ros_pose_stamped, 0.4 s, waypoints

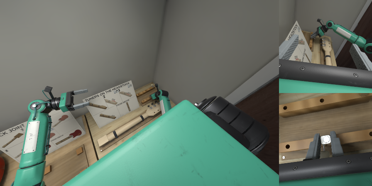R 539 -488 917, 64 -2 -77, -3 -100 0, 21. L 568 34 1255, -15 -98 -14, -98 13 14, 110. Base. Camera 118 -44 1704, 52 -35 -78, -56 -83 0
right_pose: {position: {x: 0.5387, y: -0.4878, z: 0.9174}, orientation: {x: 0.940, y: -0.013, z: 0.340, w: 0.006}}
right_gripper: {position: 0.0208}
left_pose: {position: {x: 0.5683, y: 0.0338, z: 1.2546}, orientation: {x: 0.531, y: -0.537, z: 0.390, w: 0.526}}
left_gripper: {position: 0.1100}
base: {forward: 0.0000, left: 0.0000, turn_left: 0.000}

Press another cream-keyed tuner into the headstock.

right_pose: {position: {x: 0.5061, y: -0.4765, z: 0.9769}, orientation: {x: 0.941, y: -0.014, z: 0.339, w: 0.006}}
right_gripper: {position: 0.0000}
left_pose: {position: {x: 0.5682, y: 0.0341, z: 1.2547}, orientation: {x: 0.531, y: -0.537, z: 0.390, w: 0.526}}
base: {forward: -0.0001, left: 0.0000, turn_left: 0.000}
